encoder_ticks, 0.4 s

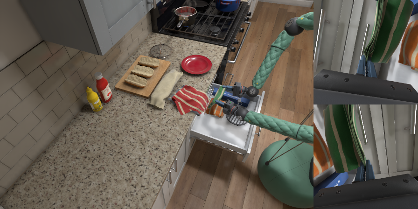R joints 47 28 -116 76 -51 -73 48, 732 -141 178, 99 9 -11, 11 1 99, 4. L joints -2 -3 -14 73 -7 13 -85, 733 27 178, 96 -27 -11, -11 0 -99, 4. Torso joints 867. Base. Camera 563 1065 1366, 37 -53 -76, -87 -48 -8
2579,2364,729,2913,1469,1220,2592,4,2023,2018,1886,2878,1973,2193,1081,4,867,0,0,2048

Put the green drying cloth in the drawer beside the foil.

2577,2335,723,2835,1440,1245,2645,0,2057,1987,1920,2800,1965,2253,1056,3,866,0,0,2048
